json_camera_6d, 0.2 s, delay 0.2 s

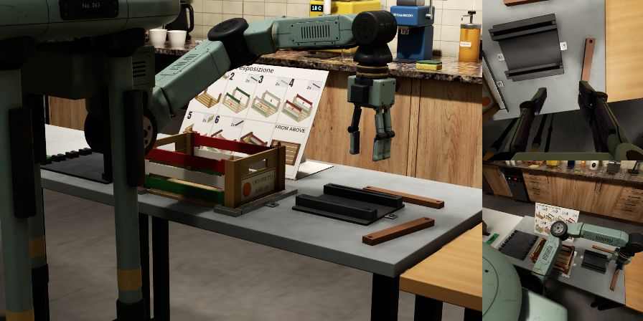R 260 -24 1648, -1 97 24, 68 19 -70, 56. Base. Camera 522, 1 -97 -24
{"arm": {"position": [0.260, -0.024, 1.648], "rotation": [0.729, -0.156, 0.667, 0.685, 0.186, -0.705], "gripper": 0.056}, "base": [0.000, 0.000, 0.000]}

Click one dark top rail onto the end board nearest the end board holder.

{"arm": {"position": [0.320, 0.033, 1.615], "rotation": [0.757, -0.153, 0.635, 0.654, 0.184, -0.734], "gripper": 0.056}, "base": [0.000, 0.000, 0.000]}
